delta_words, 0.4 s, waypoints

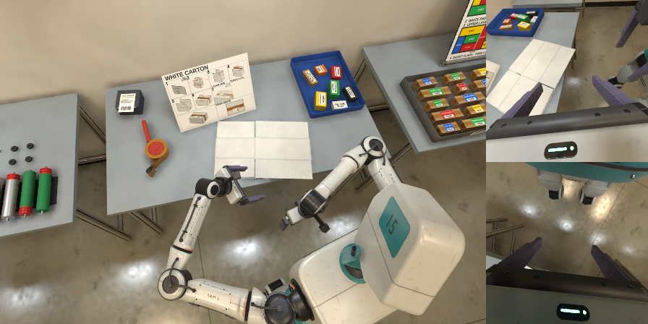R 231 1115 263, 0 100 1, -90 0 -43, 128. L 50 1058 401, 61 71 35, 49 0 -87, 128. Base. Camera 1264, 1 91 42, 100 -1 0

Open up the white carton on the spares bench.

R right 0 L right 0 tipaway 0 B592490381
